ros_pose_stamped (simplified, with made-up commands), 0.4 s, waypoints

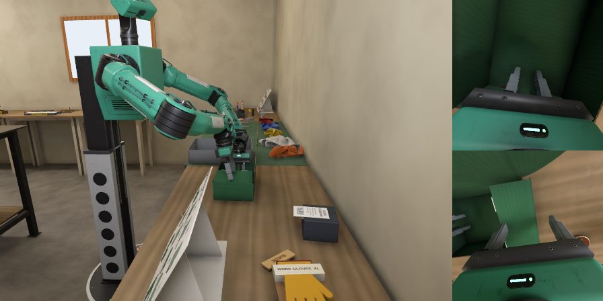R 493 -163 128, 21 -1 -98, -5 -100 0, 88. L 517 69 17, 0 -33 -94, -100 2 -1, 31. Base. Camera 557 -1353 569, -7 96 -28, 100 7 -2
right_pose: {position: {x: 0.4926, y: -0.1632, z: 0.1278}, orientation: {x: 0.994, y: -0.025, z: 0.104, w: 0.003}}
right_gripper: {position: 0.0875}
left_pose: {position: {x: 0.5174, y: 0.0687, z: 0.0174}, orientation: {x: 0.690, y: -0.704, z: 0.120, w: 0.117}}
left_gripper: {position: 0.0309}
base: {forward: 0.0000, left: 0.0000, turn_left: 0.000}

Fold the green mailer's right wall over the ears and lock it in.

right_pose: {position: {x: 0.4931, y: -0.1482, z: 0.0824}, orientation: {x: 0.988, y: -0.026, z: 0.151, w: 0.005}}
right_gripper: {position: 0.0877}
left_pose: {position: {x: 0.5167, y: 0.0688, z: 0.0056}, orientation: {x: 0.690, y: -0.703, z: 0.124, w: 0.121}}
left_gripper: {position: 0.0305}
base: {forward: 0.0000, left: 0.0001, turn_left: 0.000}
